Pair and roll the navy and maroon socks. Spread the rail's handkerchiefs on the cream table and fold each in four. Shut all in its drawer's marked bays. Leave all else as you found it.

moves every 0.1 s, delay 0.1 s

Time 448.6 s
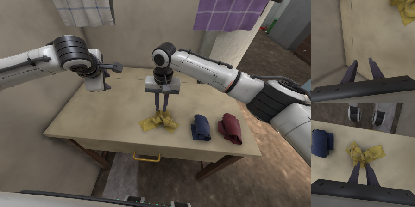C549 R508609336500600500401500511022e570549294 L448583355488578561512562423044e387541287 E506549

R506497501500505500500 L506507496495486495500e517499514
R508497500500505500500 L508508496495485495500
R510497500500505500504 L509508495495484495500
R512498500500505500500 L510509494494484495500
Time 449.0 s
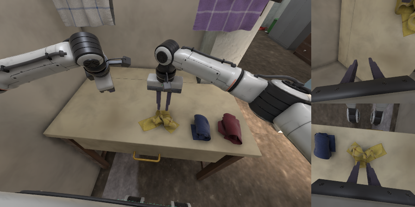C549 R511607337500600500402500517026e572549294 L451586354482584552533555423044e393541292 E506549

R514498500500505500500e513497498 L512510494494484495500
R515498500500506500500 L513511494494483495500e519501512
R516498500500506500505 L514510494494483495500e517493511
R517498499500505500500 L515510494495484494500e517490510
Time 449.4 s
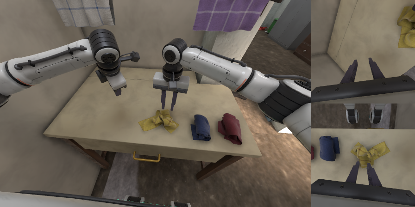C549 R517606337499600500403499526030e578548293 L456591351477589539556545430044e402543298 E506549

R518498499500505500500 L515511494495484494500e515494508
R518499499500506500500 L515512493494483494500e516496508
R518500499499506500504 L515512493494483494500e514494507
R517500499499505500500 L515511493494483494500
